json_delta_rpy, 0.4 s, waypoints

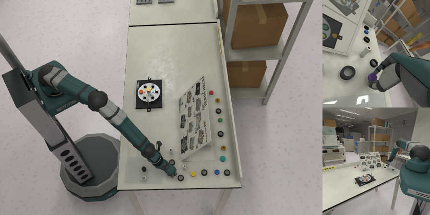R 351 -650 926, 0 0 -100, 39 -92 0, 12, tips 15 27 124, 15 64 125, 7 43 67. Base. Camera 78 -1154 2565, 24 46 -85, 84 -54 -6

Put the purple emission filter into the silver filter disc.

{"arm": {"position": {"x": 42.9, "y": 64.8, "z": 46.9}, "rotation": {"roll": 0.1, "pitch": 0.2, "yaw": 5.9}, "grip": 0.00, "thumb": {"thumb_x": 0.7, "thumb_y": 8.8, "thumb_z": -1.8}, "index": {"index_x": 1.1, "index_y": -8.9, "index_z": -2.4}, "middle": {"middle_x": 0.0, "middle_y": 0.0, "middle_z": -4.1}}}
